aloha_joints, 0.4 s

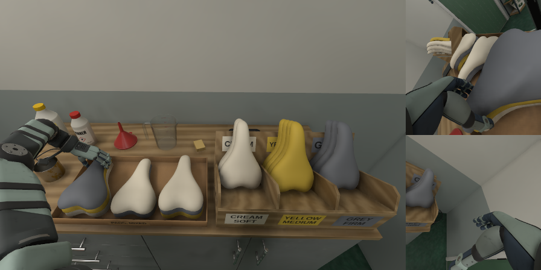R joints 167 -11 -57 96 -43 -39 15, 446 -410 1341, 1 -1 -100, 91 -42 1, 81, tips 13 -10 103, 18 89 104, 3 90 105, -11 90 102. L joints 116 68 15 43 26 -79 -150, 399 602 977, 10 2 -100, -37 93 -2, 66, tips 13 -1 105, 18 -79 106, 3 -79 105, -11 -79 102. Torso joints 806. Base. Head 23 41. Camera 131 35 1548, 69 29 -66, 39 -92 0
[2.028, 1.184, 0.263, 0.742, 0.451, -1.372, -2.617, 0.81, 0.013, -0.001, 0.105, 0.018, -0.079, 0.106, 0.003, -0.079, 0.105, -0.011, -0.079, 0.102, 2.913, -0.189, -0.991, 1.671, -0.747, -0.681, 0.268, 1.00, 0.013, -0.010, 0.103, 0.018, 0.089, 0.104, 0.003, 0.090, 0.105, -0.011, 0.090, 0.102, 0.806, 0.000, 0.000, 0.000, 0.400, 0.716]

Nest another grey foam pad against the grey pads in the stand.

[2.029, 1.185, 0.263, 0.742, 0.451, -1.372, -2.617, 0.79, 0.013, -0.001, 0.105, 0.018, -0.077, 0.106, 0.003, -0.078, 0.105, -0.011, -0.078, 0.102, 2.913, -0.189, -0.991, 1.671, -0.747, -0.681, 0.268, 1.00, 0.013, -0.010, 0.103, 0.018, 0.089, 0.104, 0.003, 0.090, 0.105, -0.011, 0.090, 0.102, 0.806, 0.000, 0.000, 0.000, 0.399, 0.716]
